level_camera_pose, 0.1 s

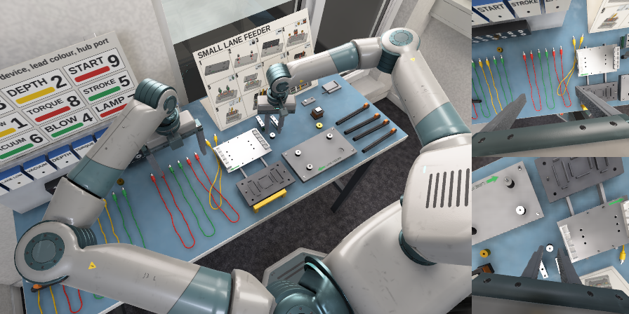R 107 862 652, 0 100 0, -100 0 0, 36. L -188 690 418, 0 100 0, 87 0 50, 128. Base. Camera 1775, -4 85 52, 100 4 0
R527715413500600500400500500036 L453673354500600500587500550128 B500500500

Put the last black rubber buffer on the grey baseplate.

R527718413500600500400500500036
